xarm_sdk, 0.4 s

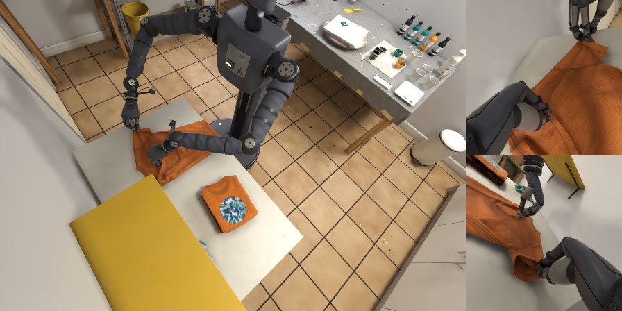R 580 -247 43, 30 24 -92, 61 70 38, 0, tips 15 43 125, 22 48 125, 6 52 127, -13 47 122, -28 49 110. L 610 -29 41, 0 0 -100, -77 64 0, 0, tips 14 -41 124, 21 -50 126, 5 -48 126, -12 -47 122, -28 -49 109. Base. Camera 803 461 1040, -42 -21 -89, -65 74 13
right.set_servo_cartesian([579.6, -247.0, 43.1, 157.8, 3.9, 137.5])
right.set_gripper_position(0)
right.move_thumb(14.9, 42.7, 124.8)
right.move_index(21.7, 48.0, 124.9)
right.move_middle(5.6, 52.4, 127.0)
right.move_ring(-12.9, 47.2, 121.5)
right.move_little(-27.7, 48.5, 109.6)
left.set_servo_cartesian([609.8, -29.1, 40.6, -180.0, -0.2, -129.7])
left.set_gripper_position(0)
left.move_thumb(14.0, -40.6, 124.4)
left.move_index(20.9, -50.5, 125.7)
left.move_middle(4.5, -48.4, 126.0)
left.move_ring(-12.3, -47.4, 121.9)
left.move_little(-27.9, -49.5, 108.7)
base.move(0.0, 0.0, 0.0)

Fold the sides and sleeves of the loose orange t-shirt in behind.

right.set_servo_cartesian([579.7, -247.1, 43.1, 157.8, 3.9, 137.4])
right.move_thumb(20.6, 82.3, 101.8)
right.move_index(18.1, 27.3, 113.6)
right.move_middle(4.8, 37.2, 118.3)
right.move_ring(-12.9, 47.1, 121.5)
right.move_little(-27.6, 48.5, 109.6)
left.set_servo_cartesian([623.0, -44.6, 32.8, -180.1, -0.3, -118.9])
left.move_thumb(20.6, -79.3, 102.3)
left.move_index(18.9, -27.0, 113.8)
left.move_middle(5.1, -35.6, 118.3)
left.move_ring(-12.3, -47.3, 121.8)
left.move_little(-27.8, -49.4, 108.7)
base.move(0.1, 0.0, 0.0)
